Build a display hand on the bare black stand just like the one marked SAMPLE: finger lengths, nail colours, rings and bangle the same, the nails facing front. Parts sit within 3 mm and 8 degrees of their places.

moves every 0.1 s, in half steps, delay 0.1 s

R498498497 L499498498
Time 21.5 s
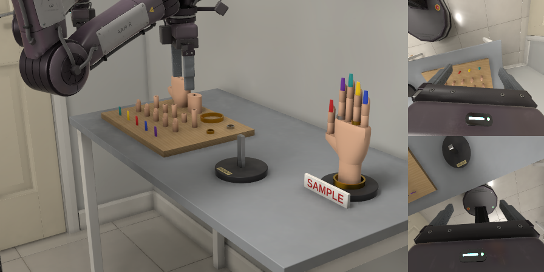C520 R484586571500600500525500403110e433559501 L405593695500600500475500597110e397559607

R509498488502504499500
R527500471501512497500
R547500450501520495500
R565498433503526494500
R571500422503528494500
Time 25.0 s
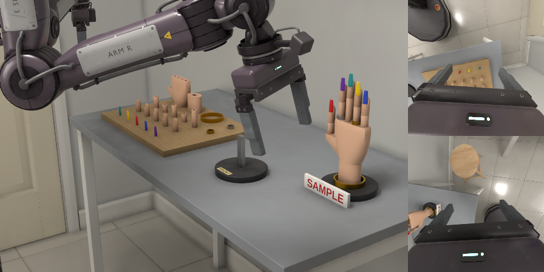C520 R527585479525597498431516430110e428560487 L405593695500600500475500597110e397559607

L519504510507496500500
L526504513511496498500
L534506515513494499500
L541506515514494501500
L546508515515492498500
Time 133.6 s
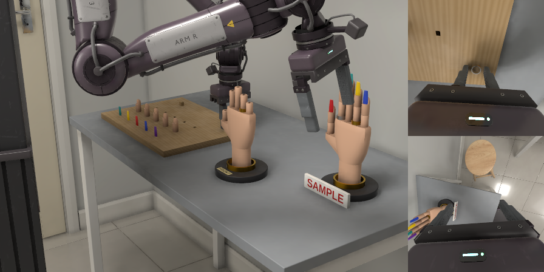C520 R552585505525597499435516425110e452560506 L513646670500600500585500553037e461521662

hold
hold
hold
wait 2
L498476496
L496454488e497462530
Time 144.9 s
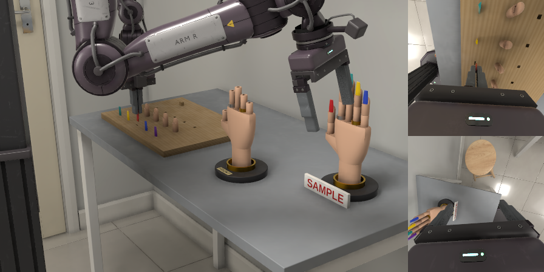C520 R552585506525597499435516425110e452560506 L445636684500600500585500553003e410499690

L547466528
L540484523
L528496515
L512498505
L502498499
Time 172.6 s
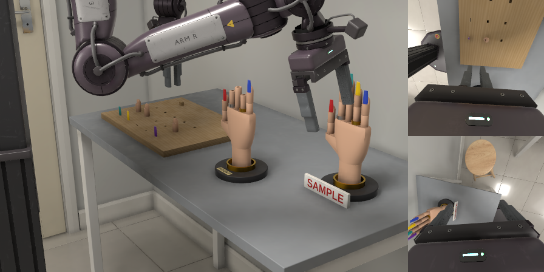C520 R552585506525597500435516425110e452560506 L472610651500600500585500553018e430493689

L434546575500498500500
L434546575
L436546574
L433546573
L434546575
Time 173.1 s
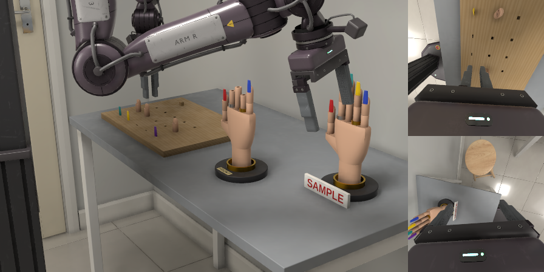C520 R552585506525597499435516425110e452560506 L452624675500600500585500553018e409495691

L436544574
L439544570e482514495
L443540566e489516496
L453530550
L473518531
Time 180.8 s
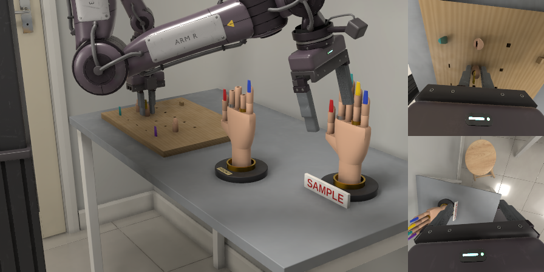C520 R552585506525597499435516425110e452560506 L449645704500600500585500553017e419507688

hold
hold
L498480496
L503460492
L519452471
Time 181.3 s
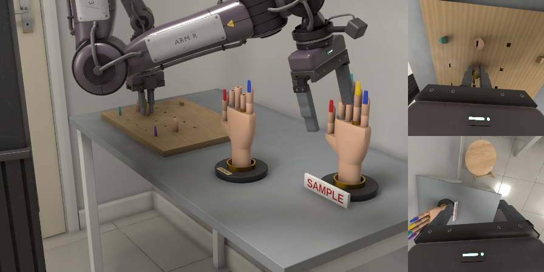C520 R552585506525597499435516425110e452560506 L449642704500600500585500553016e417504689

L533452446
L543452430
L549454422
L550454420
L550454420
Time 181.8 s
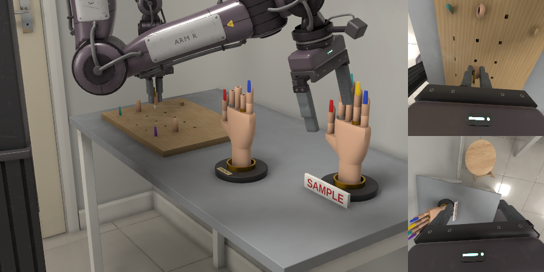C520 R552585505525597499435516425110e452560506 L460629687500600500585500553016e415499690

L550454420e531494500
L550454420
L550454420
L549454418
L550454420
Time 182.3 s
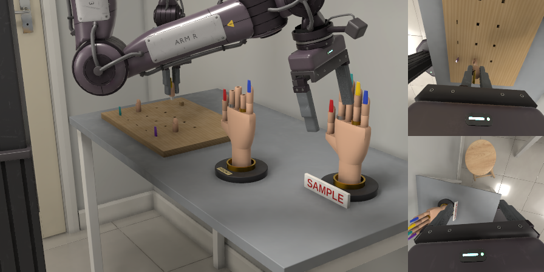C520 R552585506525597499435516425110e452560506 L472618668500600500585500553016e421498690

L550452420
L550454420e566500485
L550454420
L550454420
L548454421
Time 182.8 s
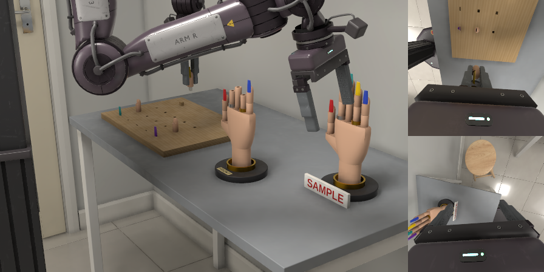C520 R552585506525597499435516425110e452560506 L487605646500600500585500553016e437499687

L548454421
L550454420e580494458
L550458420e580488454
L551462419e584478443
L552468416e584472434
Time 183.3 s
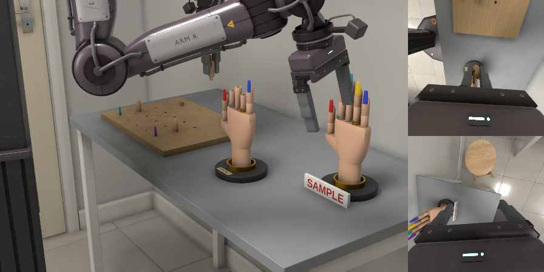C520 R552585505525597499435516425110e452560506 L502592622500600500585500553016e462496674

L552478416e578472428
L549490418e569482423
L544500427e554500429
L532508447
L519510466
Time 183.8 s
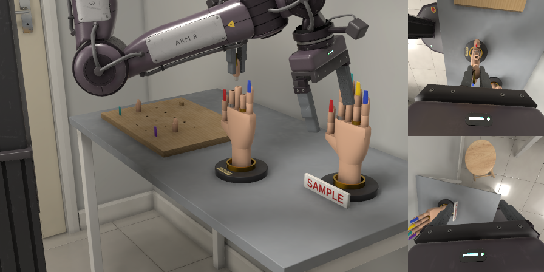C520 R552585505525597500435516425110e452560506 L515589601499600500585500553016e477493658

L508506485
hold
hold
hold
hold
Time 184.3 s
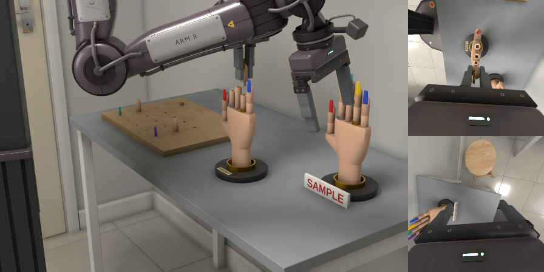C520 R552585505525597500435516425110e452560506 L518590597500600500585500553016e479494653

hold
L497498504
hold
hold
L496500502
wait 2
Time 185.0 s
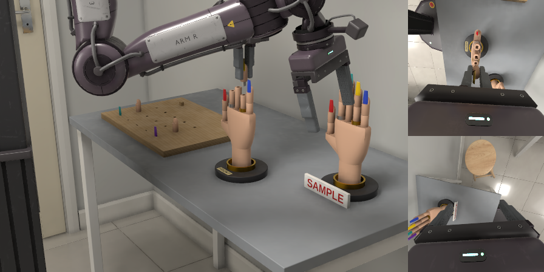C520 R552585505525597500435516425110e452560506 L518591597500600500585500553016e479494653

L497512499502502499500
L497524499
L497522499
L497512499
L497508499
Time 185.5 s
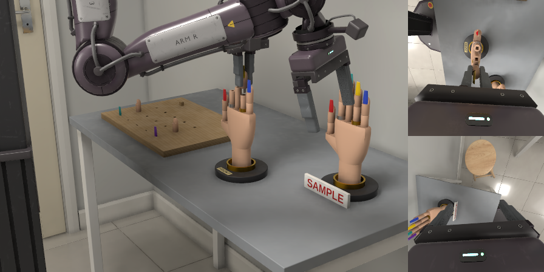C520 R552585505525597500435516425110e452560506 L518595597500600501585500553016e480497652

L498508501
L496506502
L496504502
hold
L498500501
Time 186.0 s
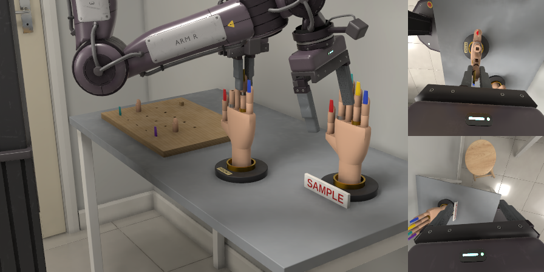C520 R552585505525597500435516425110e452560506 L518597597500600500585500553016e480497652

hold
hold
L496504502
L498510501
L498510501
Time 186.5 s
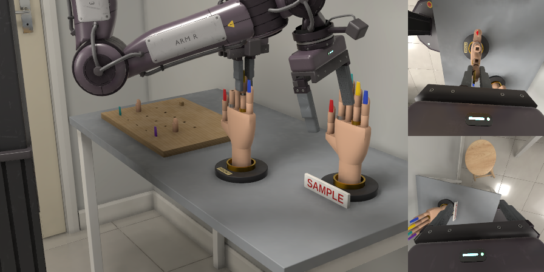C520 R552585505525597500435516425110e452560506 L518598597500600500585500553016e480498651

L498504501500500500513
hold
hold
hold
hold
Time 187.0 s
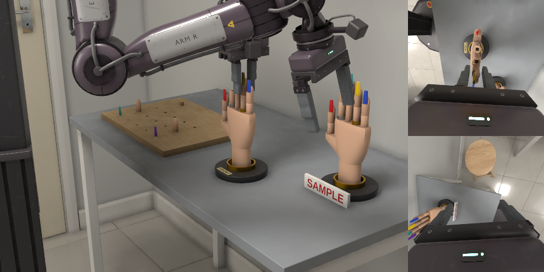C520 R552585505525597500435516425110e452560506 L518599597500600500585500553029e480499651

hold
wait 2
L496474502
L496446502
L498418501e503444510
Re506500499 L493406504e502414508
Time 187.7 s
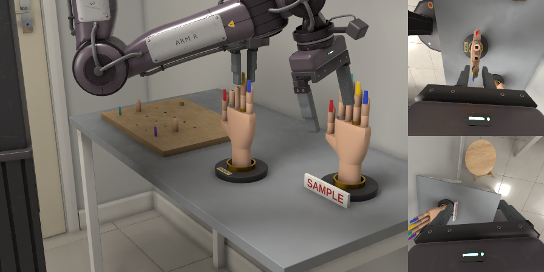C520 R552585505525597500435516425110e452560506 L518591597500600500585500553029e479496653

Re508498498 L476420523e487418524
L459450547500500500489e471440541
L443488566e456470560
L434514579e446496567
L432532583
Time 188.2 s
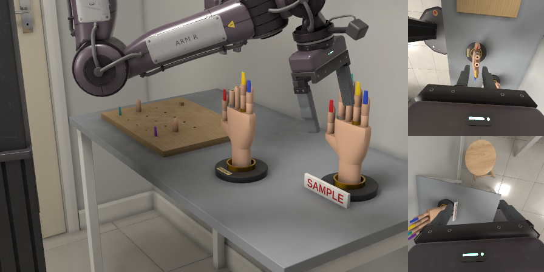C520 R552585505525597500435516425110e452560506 L509578608501600500585499553029e473478662

L432540580
L435544577
L434546575
L434546575e429516546
L434546575
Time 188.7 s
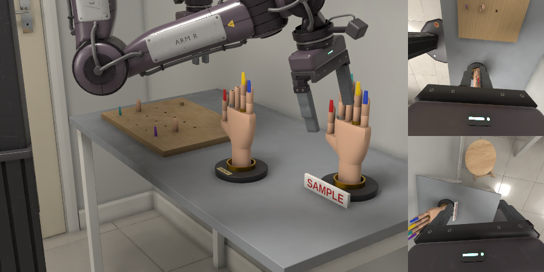C520 R552585505525597500435516425110e452560506 L491589630500600500585500553018e454483680

L436544574e414524538
L437544576e409528532
L435546577e401530526
L435546577e405528516
L436544574500498500500e411516510
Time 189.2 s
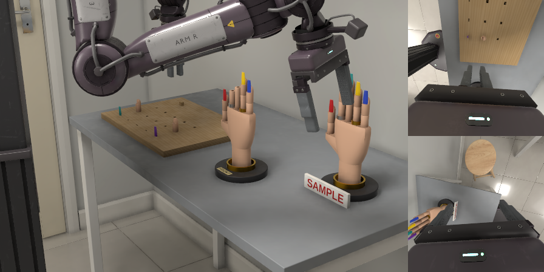C520 R552585506525597500435516425110e452560506 L472604654500600500585500553018e424491691

L436544574e421510503
L436546574e436502501
L436546574e445500498
L438544573e453506494
L436544574e464502495
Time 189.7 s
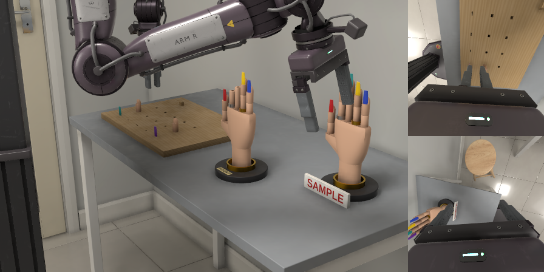C520 R552585506525597499435516425110e452560506 L456616673500600500585500553018e408492691

L436544574
L439544575
L436544574
L438544573
L439542570
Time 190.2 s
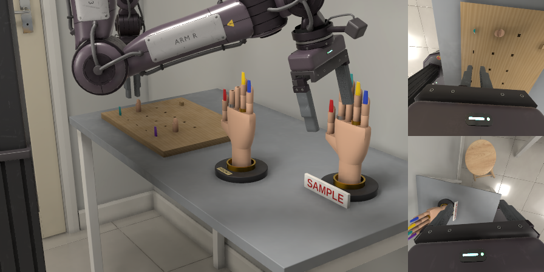C520 R552585506525597499435516425110e452560506 L437630696500600500585500553018e402493690

L445538565
L459528547e505520497
L472516529
L485506514
hold
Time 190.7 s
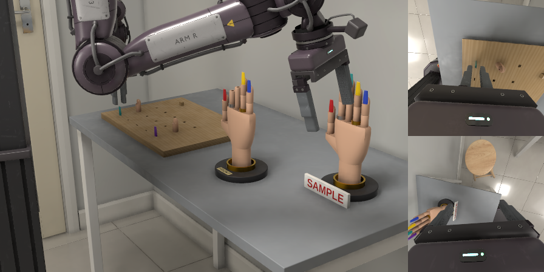C520 R552585506525597499435516425110e452560506 L427637708500600500585500553018e404498689

L498498496
hold
hold
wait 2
L500498496
hold
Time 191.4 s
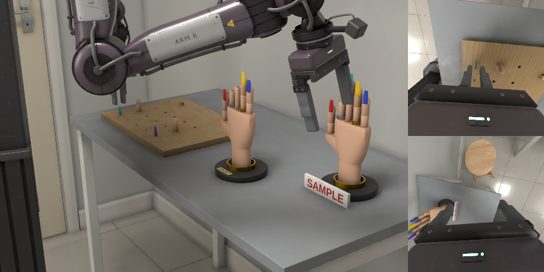C520 R552585506525597499435516425110e452560506 L427637708500600500585500553018e404498689

hold
hold
L499514498
L499526498
L498522496
L498512496
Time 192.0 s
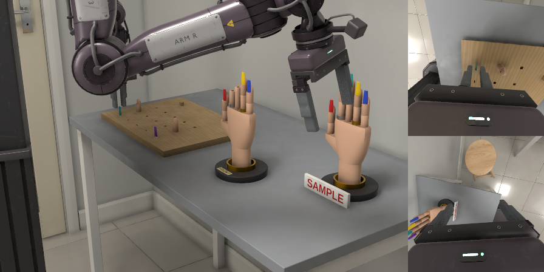C520 R552585506525597499435516425110e452560506 L427641708500600500585500553018e407501689

hold
hold
L499498498500500500482
hold
hold
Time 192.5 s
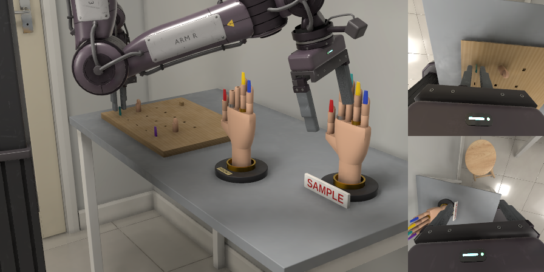C520 R552585506525597499435516425110e452560506 L427642708500600500585500553018e407502689

hold
hold
hold
hold
hold
L499482498
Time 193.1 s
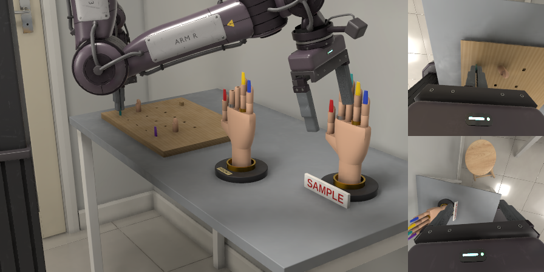C520 R552585506525597499435516425110e452560506 L427642708500600500585500553003e407502689

L503464501
L518448509
L533442517
L544450525
L547466528
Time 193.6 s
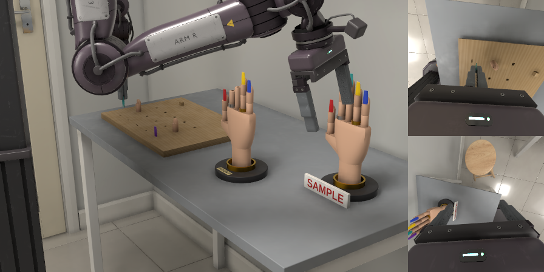C520 R551585505525597499435516425110e452560506 L432631711500600500585500553003e402495690

L541482524
L528496515
hold
L502498499
hold
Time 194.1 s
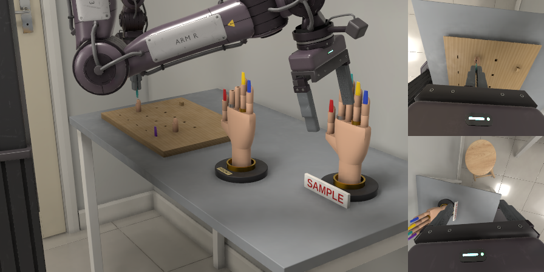C520 R552585506525597499435516425110e452560506 L440628716500600500585500553003e406496690

hold
L499510498
L499522498
L499522498
L497516499
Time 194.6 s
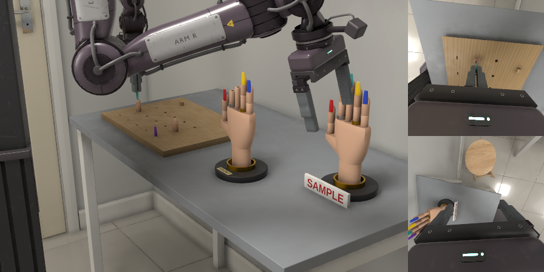C520 R552585506525597499435516425110e452560506 L440631716500600500585500553003e408498690

L497508499
L497504499
L499504498
L500504496
L501502497
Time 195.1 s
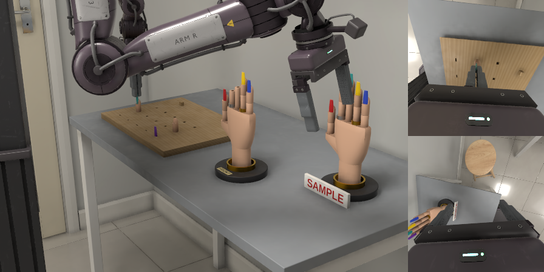C520 R552585506525597499435516425110e452560506 L440634716500600500585500553003e409500690

L499500498
hold
hold
L497500499
L499504498
L498506496
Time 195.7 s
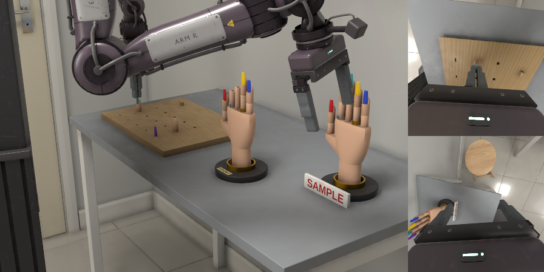C520 R552585506525597499435516425110e452560506 L440635716500600500585500553003e410500690

L498504496500500500528
hold
hold
hold
hold
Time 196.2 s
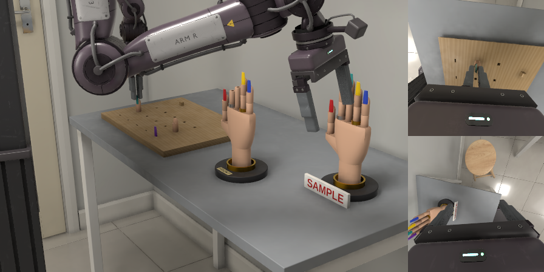C520 R552585506525597499435516425110e452560506 L440636716500600500585500553024e411501689

hold
hold
hold
L503526501
L504552503
L503544501
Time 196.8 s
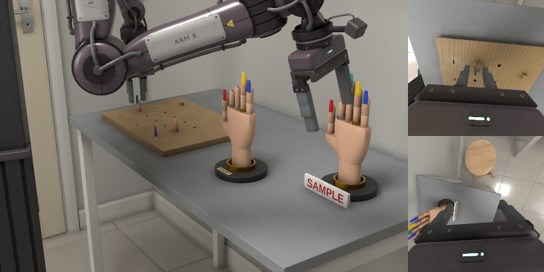C520 R551585505525597499435516425110e452560506 L440640716500600499585500553031e412503689

L500518500
L497502499
L498498496
hold
L499498498502500499469
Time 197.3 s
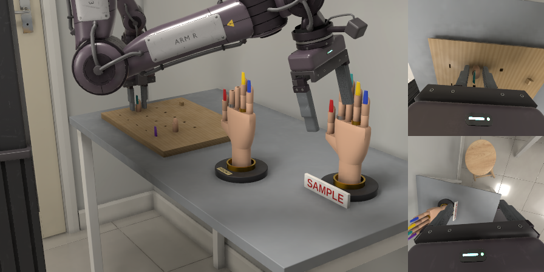C520 R552585505525597499435516425110e452560506 L441645717500600500585500553031e416509687

hold
hold
hold
hold
hold
hold
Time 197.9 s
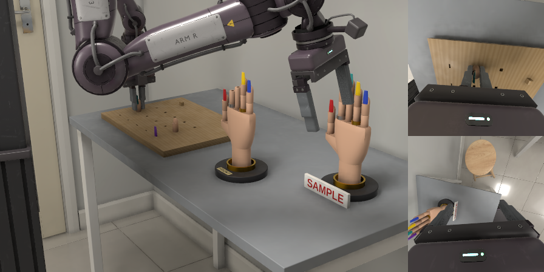C520 R552585506525597499435516425110e452560506 L441645717500600500585499553016e416509687

hold
L499478498
L503460492e490468512
L515456472
L530462447
L542462428
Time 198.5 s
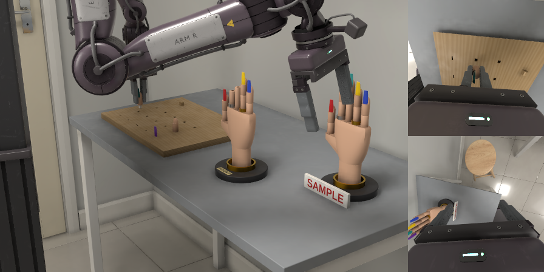C520 R552585506525597499435516425110e452560506 L443637713501600501585499553016e413503689

L553458418
L556456414
L555458413
L554460411
L554458411
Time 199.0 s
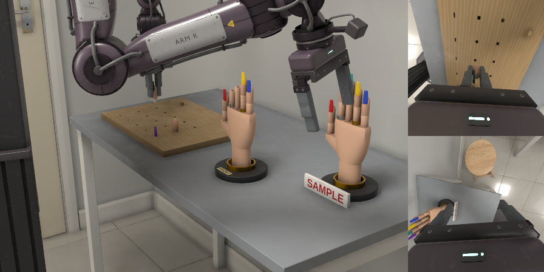C520 R552585506525597499435516425110e452560506 L460625688501600501585499553016e411497690

L555458413e534498501
L555458413
L554458411
L552458412
L553458414
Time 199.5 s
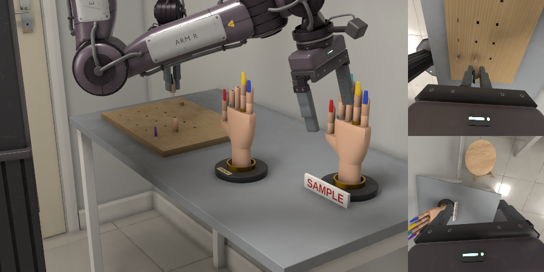C520 R552585506525597499435516425110e452560506 L473615666501600500585499553016e419498690

L555458413
L555458413e578506482
L555458413e584502476
L552458412
L552458412
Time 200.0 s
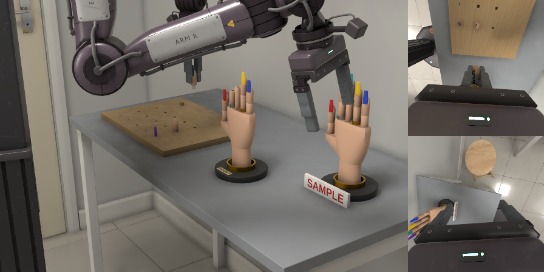C520 R552585505525597499435516425110e452560506 L489603642501600500585499553016e437499686

L555458413
L553458414e585496451
L553458414e591472444
L555460413e593456434
L552466416e580466432
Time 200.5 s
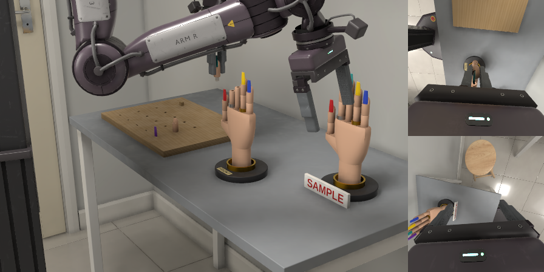C520 R552585505525597499435516425110e452560506 L504592618500600500585499553016e460498674

L548474421e567474432
L535488440e550478442
L523498462e532488457
L511500481e514498480
Le504504494
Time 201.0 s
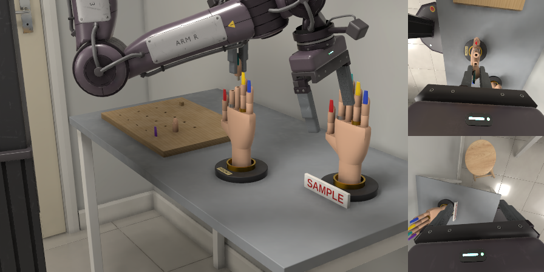C520 R552586505525597500435516425110e452560506 L515588601500600501585500553016e477490657

hold
hold
hold
hold
L496498502
L497498504
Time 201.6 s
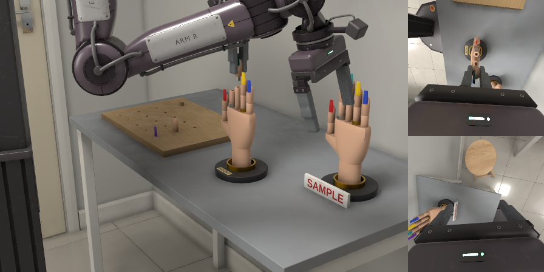C520 R552585505525597500435516425110e452560506 L515588602500600500585500553016e477491658

hold
hold
hold
L497508499
L497516499
